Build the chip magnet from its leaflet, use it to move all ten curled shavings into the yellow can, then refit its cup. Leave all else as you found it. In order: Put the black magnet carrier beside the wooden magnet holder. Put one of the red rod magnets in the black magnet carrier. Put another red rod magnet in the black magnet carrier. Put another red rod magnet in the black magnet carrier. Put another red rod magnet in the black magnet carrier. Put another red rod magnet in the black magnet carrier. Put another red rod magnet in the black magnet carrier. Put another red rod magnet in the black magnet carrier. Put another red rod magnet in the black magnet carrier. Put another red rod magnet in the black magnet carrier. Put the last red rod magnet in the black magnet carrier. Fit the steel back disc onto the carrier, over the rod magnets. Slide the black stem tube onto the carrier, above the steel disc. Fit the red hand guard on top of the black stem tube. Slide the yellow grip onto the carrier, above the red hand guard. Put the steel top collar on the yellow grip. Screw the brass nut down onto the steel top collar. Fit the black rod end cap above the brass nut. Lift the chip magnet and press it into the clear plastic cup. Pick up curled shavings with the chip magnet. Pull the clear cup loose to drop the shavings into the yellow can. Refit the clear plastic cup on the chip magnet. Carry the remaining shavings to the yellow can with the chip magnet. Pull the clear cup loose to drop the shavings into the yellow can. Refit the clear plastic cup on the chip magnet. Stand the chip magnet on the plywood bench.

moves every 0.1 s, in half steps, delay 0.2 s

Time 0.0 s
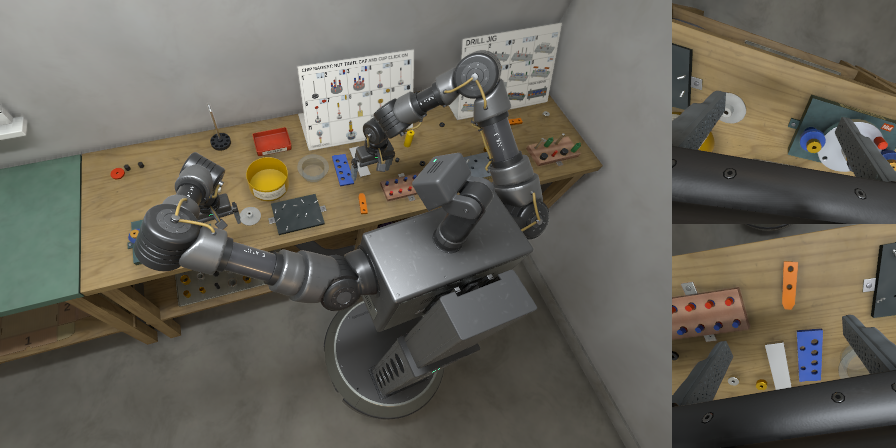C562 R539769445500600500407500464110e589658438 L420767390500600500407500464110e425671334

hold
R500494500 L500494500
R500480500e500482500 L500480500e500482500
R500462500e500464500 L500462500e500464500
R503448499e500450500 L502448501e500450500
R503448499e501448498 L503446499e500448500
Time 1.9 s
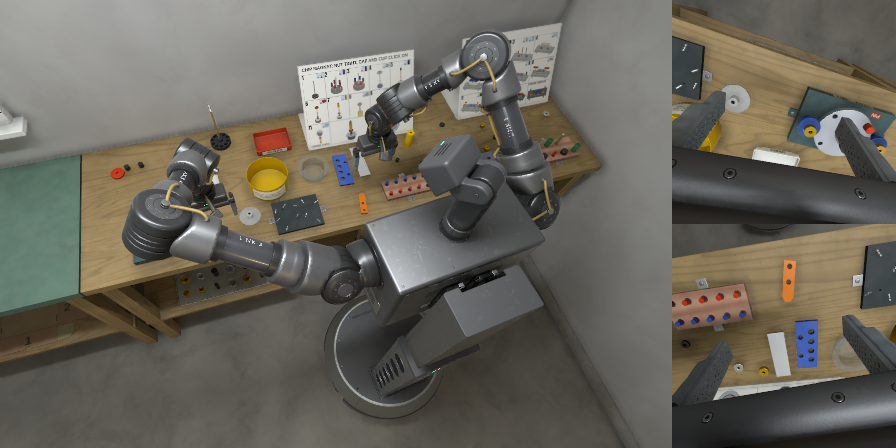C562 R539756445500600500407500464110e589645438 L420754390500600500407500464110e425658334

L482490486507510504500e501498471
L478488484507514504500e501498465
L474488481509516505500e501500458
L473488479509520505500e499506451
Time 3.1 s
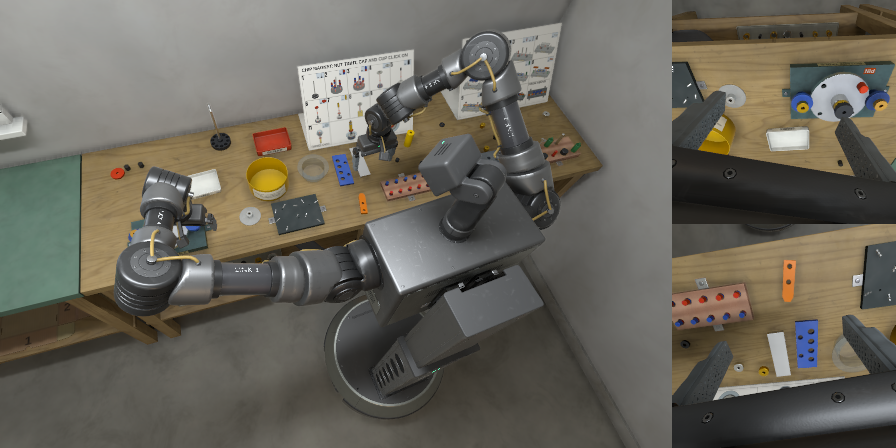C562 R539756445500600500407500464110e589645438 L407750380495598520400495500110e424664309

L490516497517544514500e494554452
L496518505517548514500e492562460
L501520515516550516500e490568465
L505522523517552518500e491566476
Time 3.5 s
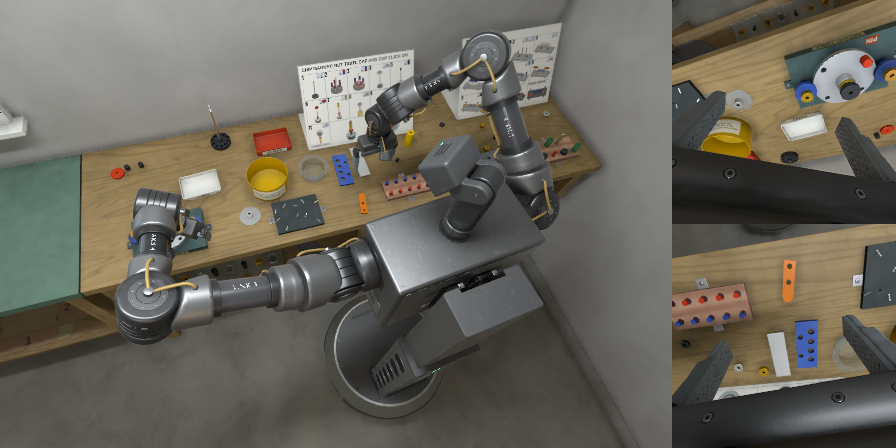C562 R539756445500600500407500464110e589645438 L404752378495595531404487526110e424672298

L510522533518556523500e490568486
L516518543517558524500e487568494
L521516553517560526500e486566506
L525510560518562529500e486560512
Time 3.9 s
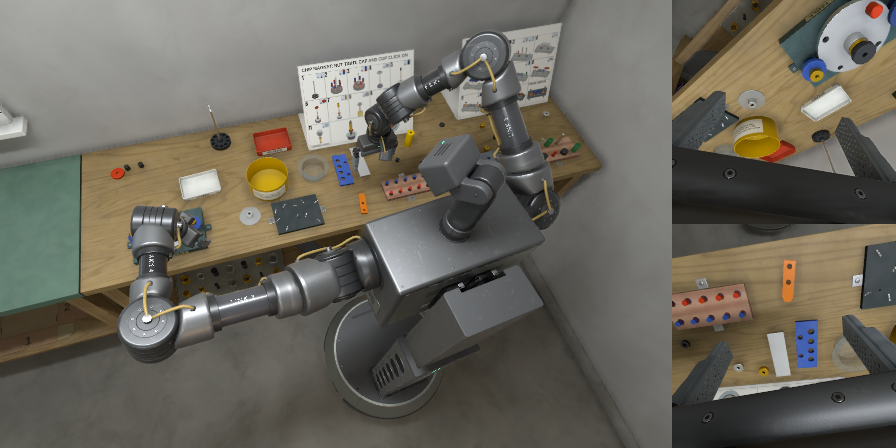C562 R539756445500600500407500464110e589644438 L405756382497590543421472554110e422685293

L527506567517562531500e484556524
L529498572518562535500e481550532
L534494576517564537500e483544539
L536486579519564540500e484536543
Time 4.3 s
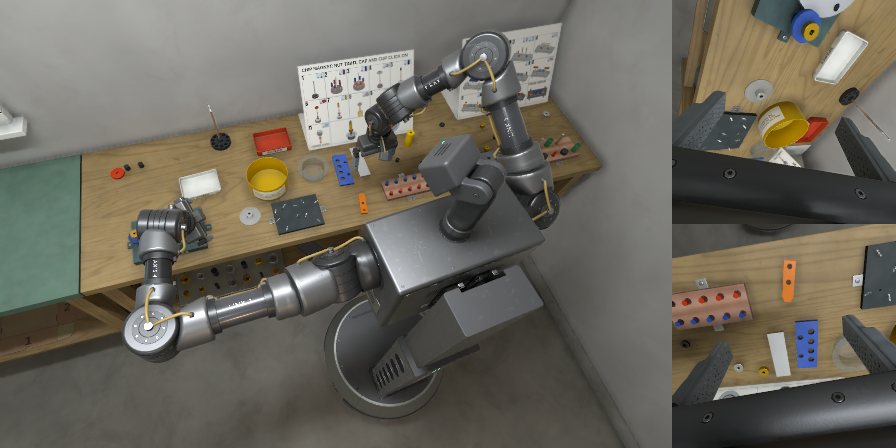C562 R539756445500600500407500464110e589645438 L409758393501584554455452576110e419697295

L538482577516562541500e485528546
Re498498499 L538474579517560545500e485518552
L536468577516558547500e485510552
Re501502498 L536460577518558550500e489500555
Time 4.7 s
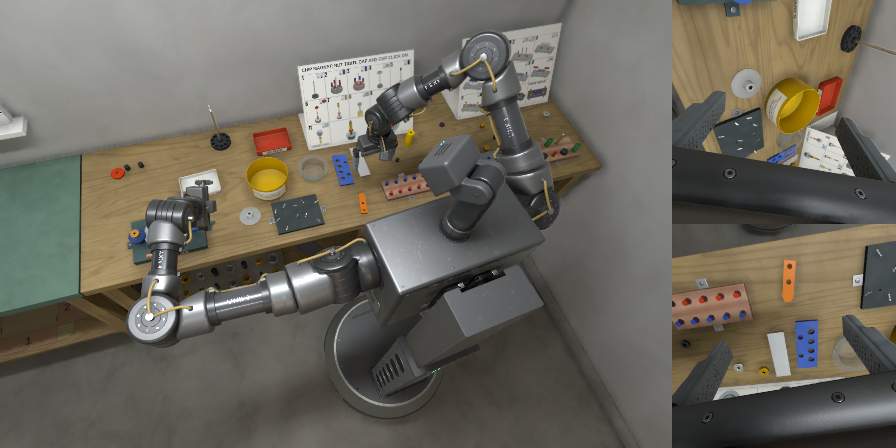C562 R539756445500600500407500464110e589644438 L415756408504578562503438578110e416705303

L537456573515558551500e489494555
Re502500501 L534456564514552549500e492484552
L532454558512548548500e495480549
L527452553512544548500e496476545
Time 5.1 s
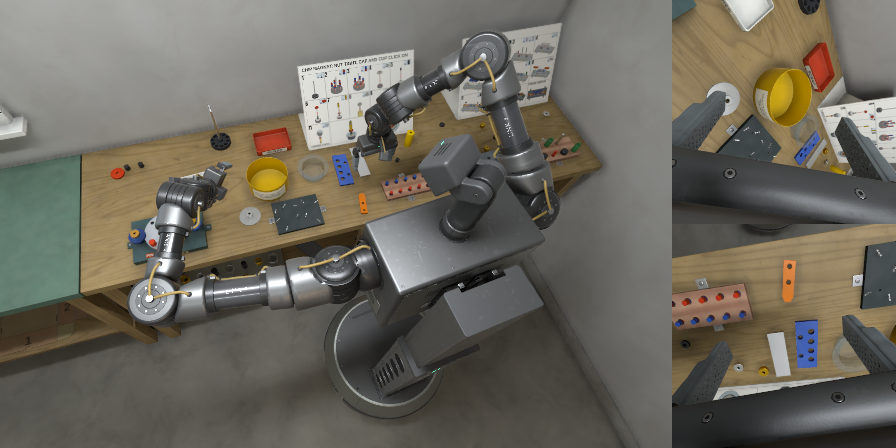C562 R539756445500600500407500464110e589644438 L422750422505573568550439562110e414705314

L525454546511540545500e499474542
L523456541509538545500e499470535
L519456538507534542500e500472534
L517458533508530540500e502470528
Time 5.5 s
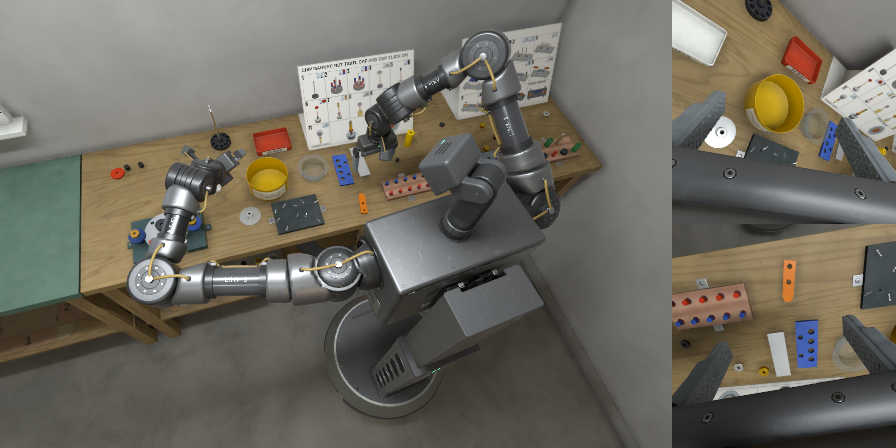C562 R539756445500600500407500464110e588644438 L427741432504569572582457537110e413701323

L514462528505526535500e502472526
L512466523505524531500e503470518
L509470518504520527500
L508474513505516525500
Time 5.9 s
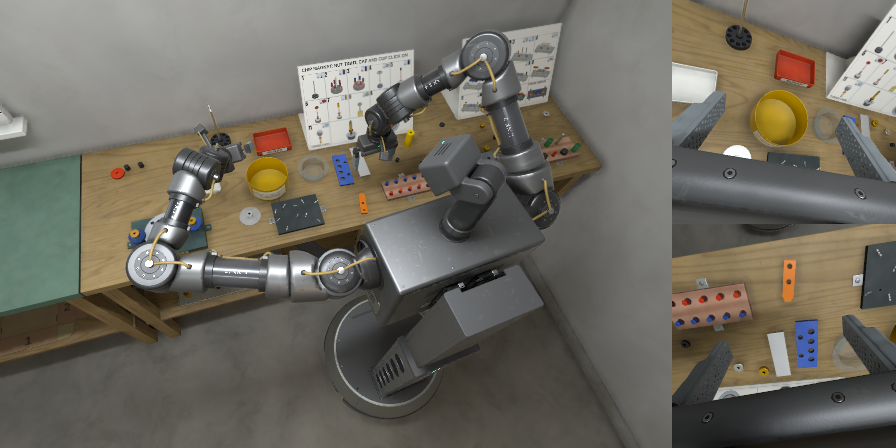C562 R539756445500600500407500464110e589644438 L431733439501567575597480517110e413695329

L507480511502512520500
L504484508502508513500e503484509
L503490505501506509500
hold
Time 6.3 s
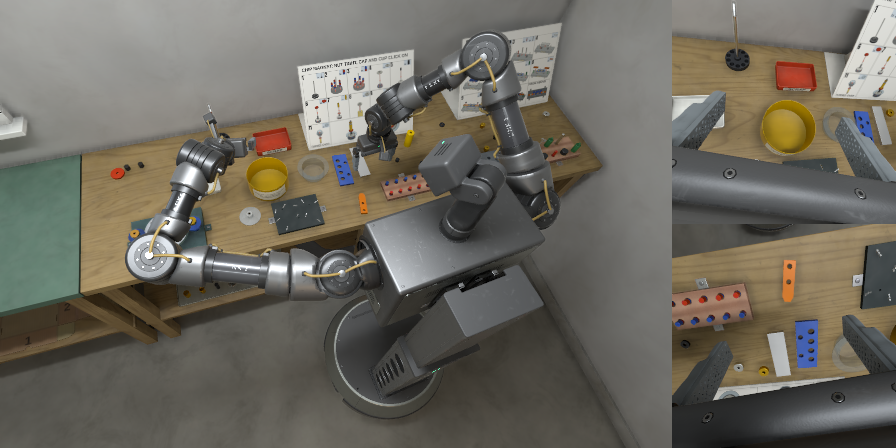C562 R539756445500600500407500464110e589644438 L432728442499565576600496505110e413692332

hold
hold
R504496508501508503500
R508492513503516505500
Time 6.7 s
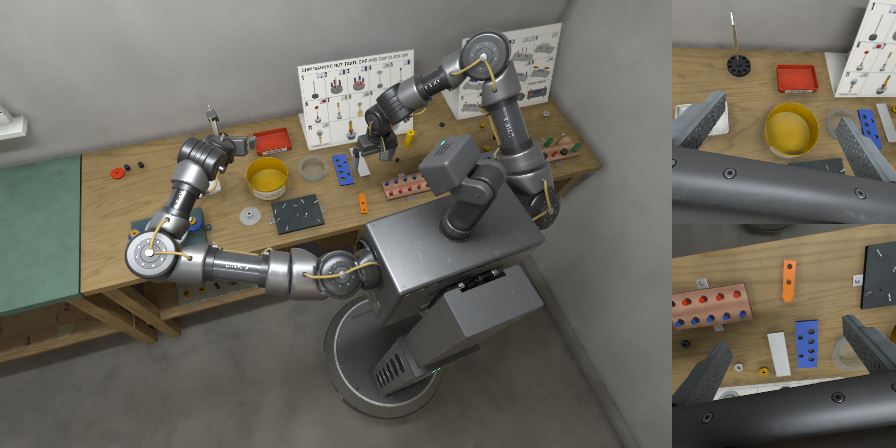C562 R539756445500600500407500464110e589644438 L433727442498564577600500502110e414690332

R512488523504526508500
R514484528503532509500
R515482532503538511500e548500526
R517480533503540511500e555506532
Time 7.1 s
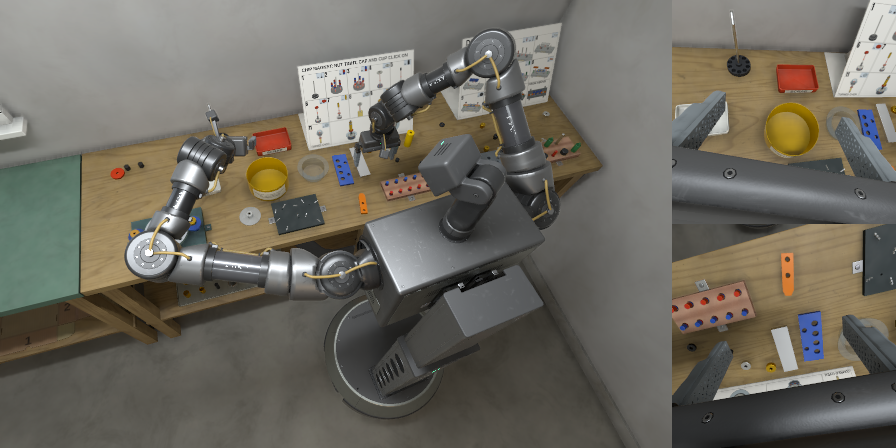C562 R540754448497600502403497475110e592644439 L433727442498564577600500502110e414690332

R519482531503540511500e555508530
R519482533505538512500e556508528
R519482531504538514500e556510528
R519480531502538513500e553508523
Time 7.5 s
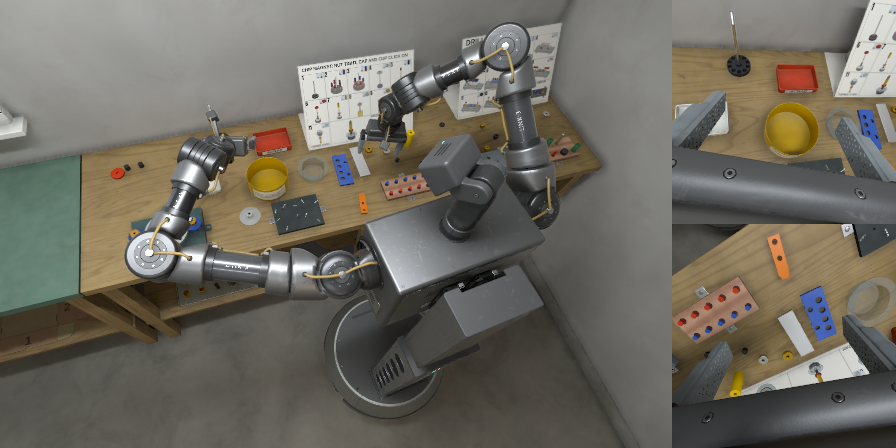C562 R544751454490599505400490501110e601644444 L433727443498564577600500502110e414690332

R524482531500538513500
R524482531502538513500
R524482531502538513500
R526482531502538513500
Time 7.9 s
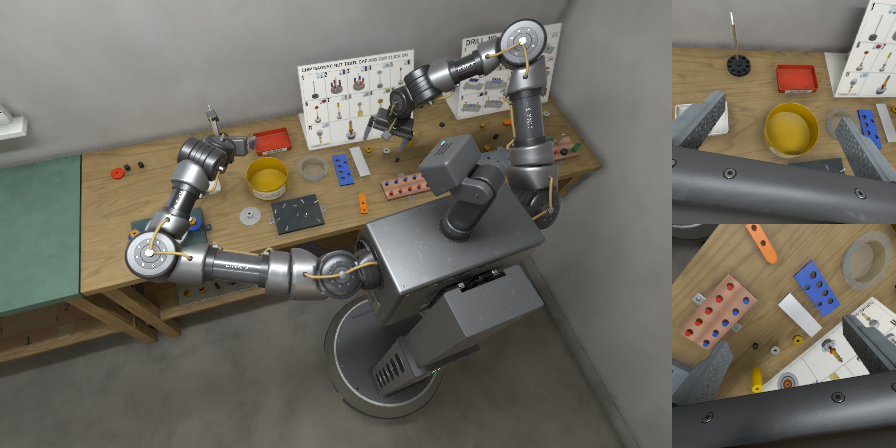C562 R548747460483598510405481525110e612646449 L433727443498564577600500502110e414690332

R528484532500538513500
R528484532500538513500
R528484530500538513500
R528482530500538515500
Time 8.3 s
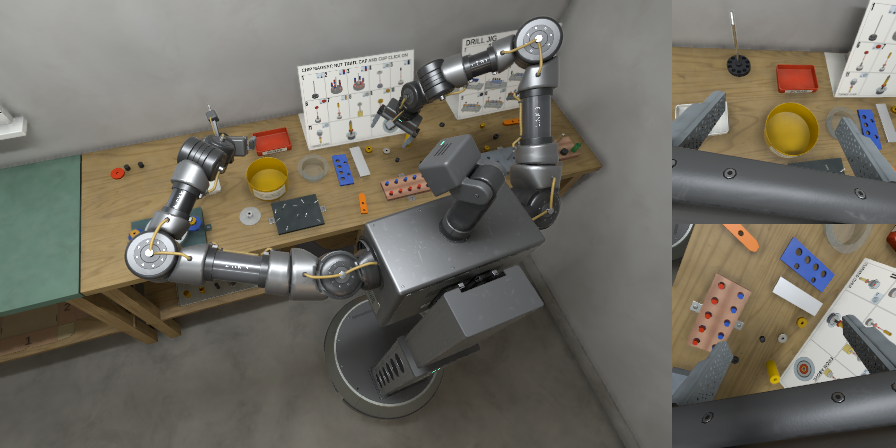C562 R552744466478596516417473548110e621646450 L433727442498564577600500502110e414690332

R531484529500538515500
R533484529500538515500e555516511
R534486530500538515500e553518511
R534486530500538515500
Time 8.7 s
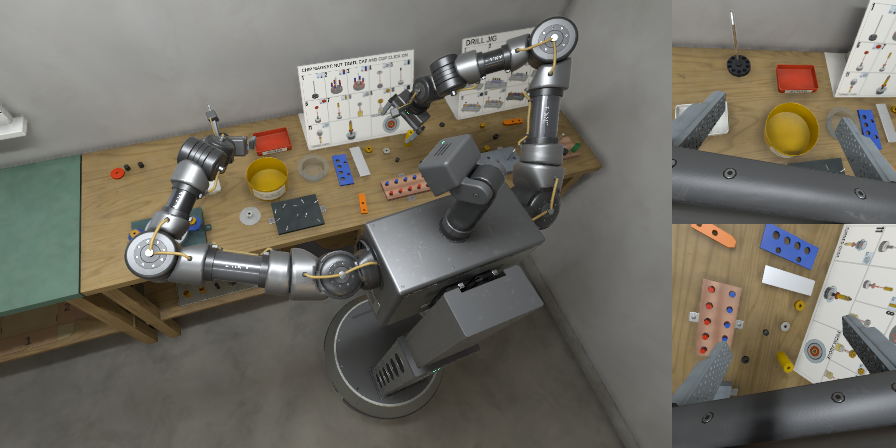C562 R558741472474594522434466568110e630646451 L433727442498564577600500502110e414690332

R534484530501538517500
R536484526499538516500
R536486524499536516500
R538486527499536516500
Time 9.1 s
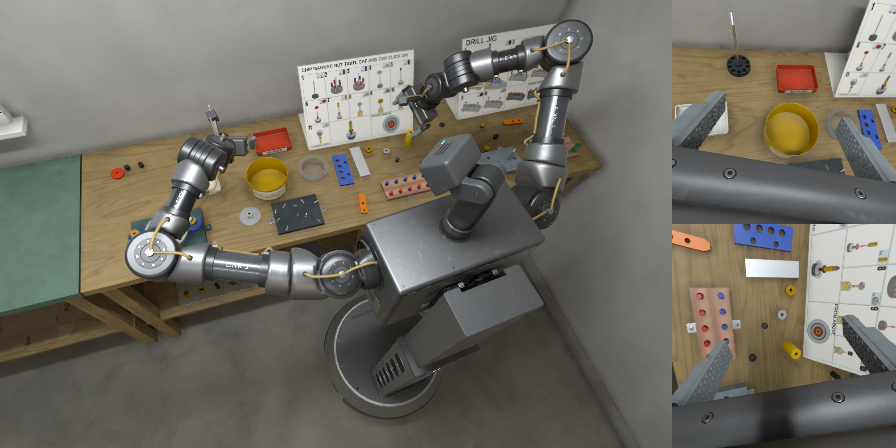C562 R564738477470591528457461581110e640649452 L433727443498564577600500502110e414690332

R538488527499536516500
R540488527499538516500
R541488524499538516500
R543486524500536519500e552528500
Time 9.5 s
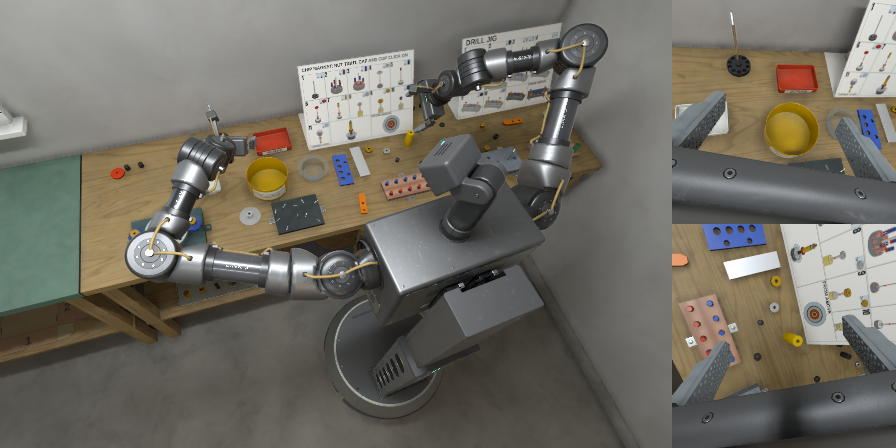C562 R571735482468588535482458589110e649651451 L433727443498564577600500502110e414690332

R543488522500536519500
R545490523498536518500
R545490523498536518500
R544490520498536518500
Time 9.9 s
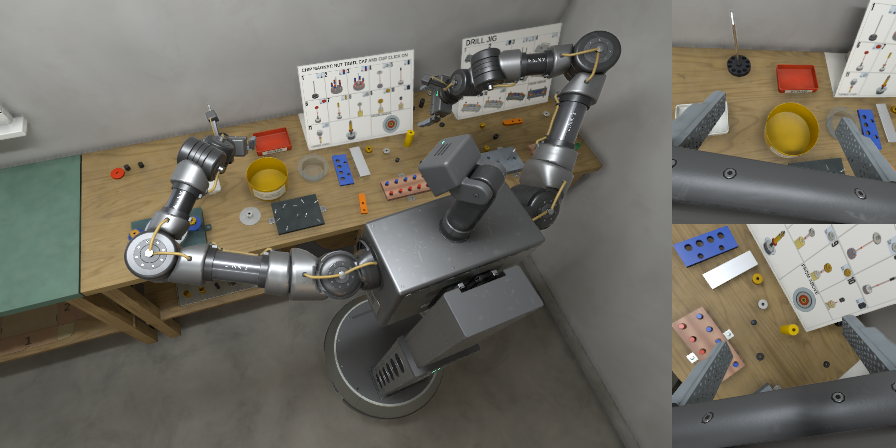C562 R580733487467584543510458590110e659655451 L433727442498564577600500502110e414690332

R546490519500536519500
R548490520500534521500
R548490520500534521500
R549490518500534521500
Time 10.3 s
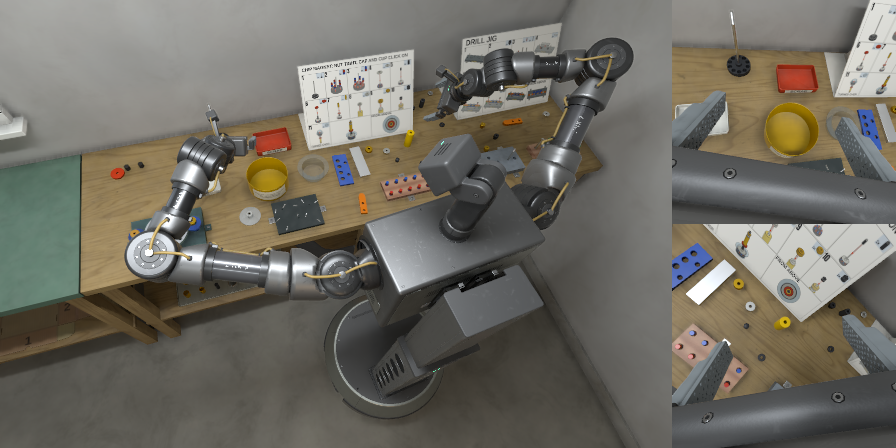C562 R588731491468581550536462585110e668657449 L433727442498564577600500502110e414690332

R550492516500536521500
R550492516500534521500
R550492514500534521500e545532485
R553492513501534521500
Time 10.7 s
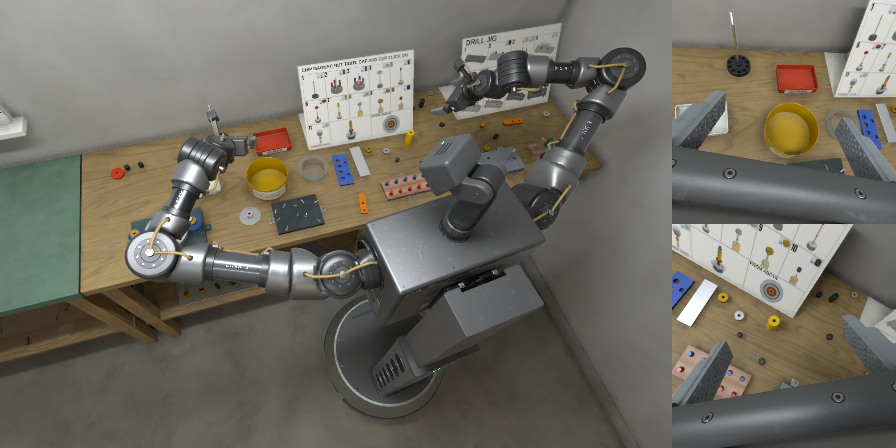C562 R598730494469576557560469574110e677661446 L433727443498564577600500502110e414690332

R555494513501534521500
R555494513501534523500
R554496509501534523500
R554496507501534523500
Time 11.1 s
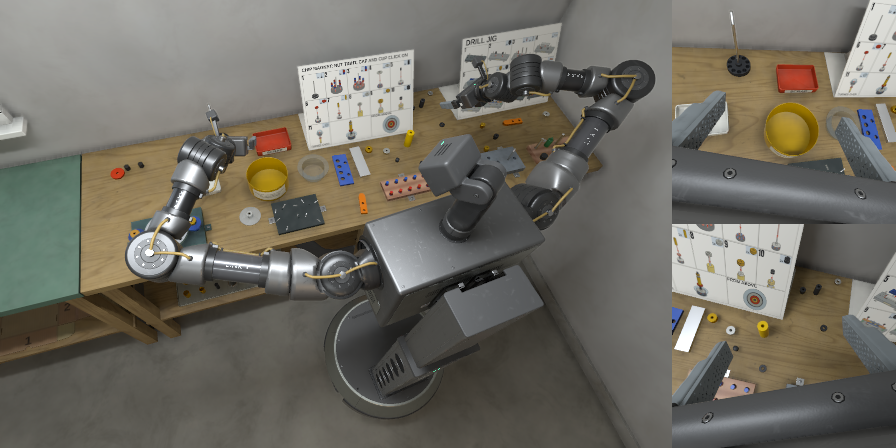C562 R608728497471572564578479559110e685667442 L433727443498564577600500502110e414690332

R554496507501534521500
R554496507501532521500
R547496505502528520500
R535498503501520515500
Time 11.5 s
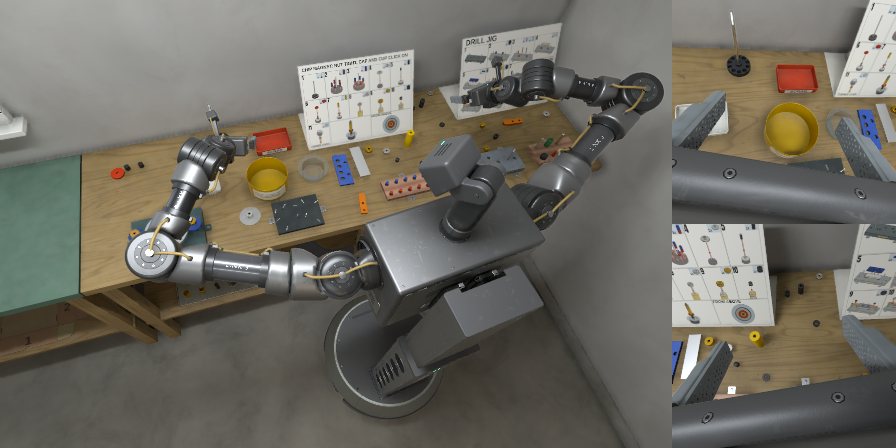C562 R618727498476567570592492539110e693673438 L433727442498564577600500502110e414690332

R518498502
R508500501501504503500
hold
hold
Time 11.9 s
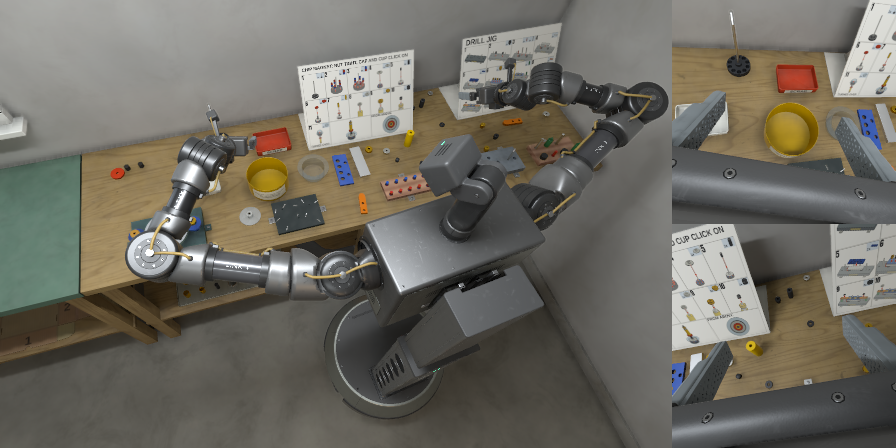C562 R624727499478564573596500529110e698677435 L433727442498564577600500502110e414690332

hold
L482510492500498500495
L461524485500494500485
L435542475500490500500
L418554467500488500478
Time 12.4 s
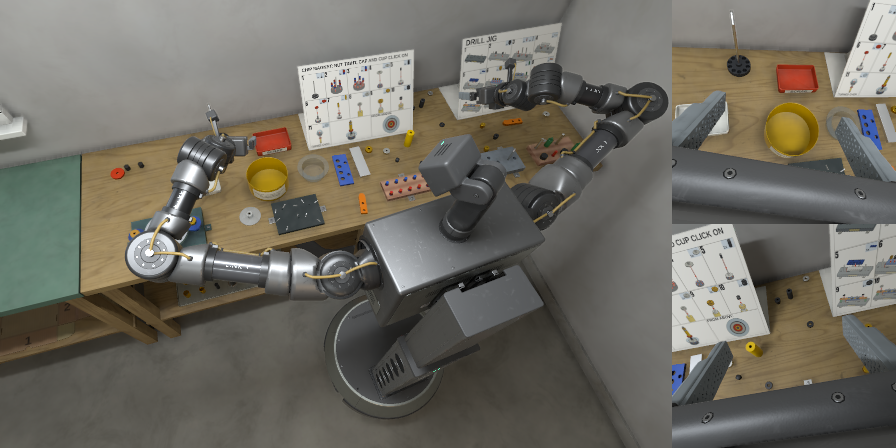C562 R624727499478564574596500528110e698677435 L432727442498564577600500503110e414691331

L409558464500488500500
L407560464500486500490
R500500500 L410558465500486500500
L411558463500486500490
